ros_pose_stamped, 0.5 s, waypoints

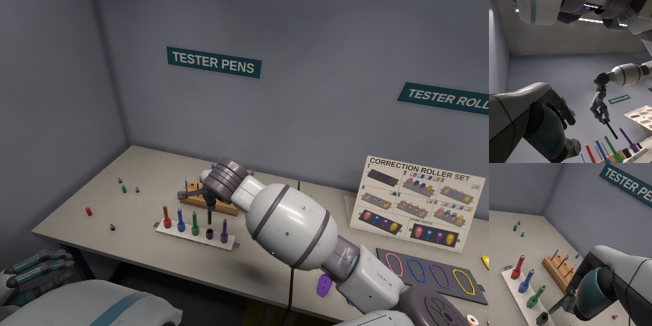R 573 -122 1033, 8 4 -100, 90 44 9, 0, tips 21 43 153, 24 70 155, 9 55 80. L 293 177 966, 78 -57 -26, -21 15 -96, 30, tips 22 -33 154, 30 -83 155, 6 -84 154. Base. Camera 74 -304 1598, 79 13 -60, 23 -97 8
right_pose: {position: {x: 0.5733, y: -0.1221, z: 1.0327}, orientation: {x: 0.529, y: 0.848, z: 0.038, w: 0.021}}
right_gripper: {position: 0.0000}
right_thumb: {thumb_x: 0.0212, thumb_y: 0.0433, thumb_z: 0.1531}
right_index: {index_x: 0.0243, index_y: 0.0704, index_z: 0.1550}
right_middle: {middle_x: 0.0089, middle_y: 0.0553, middle_z: 0.0796}
left_pose: {position: {x: 0.2930, y: 0.1771, z: 0.9662}, orientation: {x: -0.360, y: 0.708, z: -0.542, w: 0.273}}
left_gripper: {position: 0.0297}
left_thumb: {thumb_x: 0.0216, thumb_y: -0.0332, thumb_z: 0.1537}
left_index: {index_x: 0.0296, index_y: -0.0829, index_z: 0.1545}
left_middle: {middle_x: 0.0060, middle_y: -0.0835, middle_z: 0.1544}
base: {forward: 0.0000, left: 0.0000, turn_left: 0.000}

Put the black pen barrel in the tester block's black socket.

right_pose: {position: {x: 0.5731, y: -0.1209, z: 1.0030}, orientation: {x: 0.529, y: 0.848, z: 0.037, w: 0.021}}
right_thumb: {thumb_x: 0.0223, thumb_y: 0.0509, thumb_z: 0.1512}
right_index: {index_x: 0.0253, index_y: 0.0632, index_z: 0.1530}
right_middle: {middle_x: 0.0089, middle_y: 0.0553, middle_z: 0.0794}
left_pose: {position: {x: 0.2926, y: 0.1770, z: 0.9661}, orientation: {x: -0.360, y: 0.708, z: -0.543, w: 0.273}}
left_gripper: {position: 0.0306}
left_thumb: {thumb_x: 0.0218, thumb_y: -0.0332, thumb_z: 0.1537}
left_index: {index_x: 0.0297, index_y: -0.0834, index_z: 0.1550}
left_middle: {middle_x: 0.0060, middle_y: -0.0837, middle_z: 0.1545}
base: {forward: -0.0002, left: -0.0002, turn_left: 0.000}
